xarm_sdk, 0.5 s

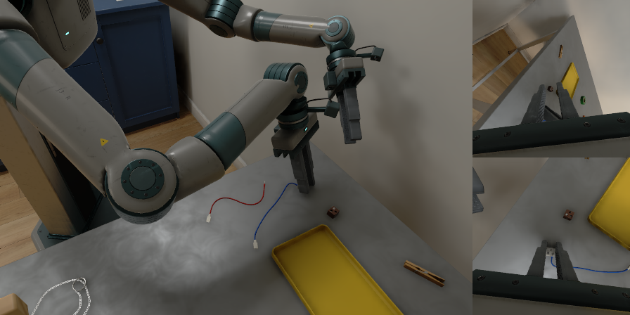R 706 -251 19, 32 -20 -93, -51 -86 1, 19. L 799 -184 118, 14 -81 -57, 0 -58 82, 26. Camera 549 -760 583, -2 72 -70, 100 6 4
right.set_servo_cartesian([706.2, -250.7, 19.4, 179.5, -21.9, -30.3])
right.set_gripper_position(128)
left.set_servo_cartesian([799.5, -184.1, 118.2, 125.0, -4.9, 6.7])
left.set_gripper_position(172)

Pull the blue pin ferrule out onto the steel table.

right.set_servo_cartesian([718.1, -267.9, 73.1, 193.7, -19.7, -29.5])
right.set_gripper_position(0)
left.set_servo_cartesian([797.1, -184.9, 119.0, 125.0, -4.8, 6.7])
